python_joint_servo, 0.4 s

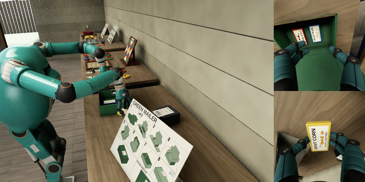R joints 73 55 -55 82 69 -90 -10, 574 -287 897, 14 -11 -98, 65 76 1, 49, tips 0 -33 145, 12 33 147, -12 33 147. L joints 89 42 -68 97 79 -90 -30, 492 69 935, 12 0 -99, 20 98 3, 59, tips 0 36 145, 12 -45 147, -12 -35 146. Torso joints 472. Base. Camera 450 -1298 1500, 17 89 -42, 98 -20 -3
right.servo_j([1.273, 0.965, -0.953, 1.436, 1.201, -1.574, -0.177])
right.gripper.move(0.049)
right.move_thumb(0.000, -0.033, 0.145)
right.move_index(0.012, 0.033, 0.147)
right.move_middle(-0.012, 0.033, 0.147)
left.servo_j([1.545, 0.737, -1.181, 1.687, 1.385, -1.570, -0.517])
left.gripper.move(0.059)
left.move_thumb(0.000, 0.036, 0.145)
left.move_index(0.012, -0.045, 0.147)
left.move_middle(-0.012, -0.035, 0.146)
torso.move(0.472)
base.move(0.000, 0.000, 0.000)

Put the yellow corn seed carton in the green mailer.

right.servo_j([1.263, 1.027, -0.948, 1.812, 1.260, -1.635, -0.117])
right.gripper.move(0.035)
right.move_thumb(0.000, -0.014, 0.140)
right.move_index(0.012, 0.017, 0.143)
right.move_middle(-0.012, 0.016, 0.143)
left.servo_j([1.597, 0.877, -1.132, 1.706, 1.550, -1.625, -1.117])
left.gripper.move(0.049)
left.move_thumb(0.000, 0.031, 0.145)
left.move_index(0.012, -0.034, 0.147)
left.move_middle(-0.012, -0.031, 0.146)
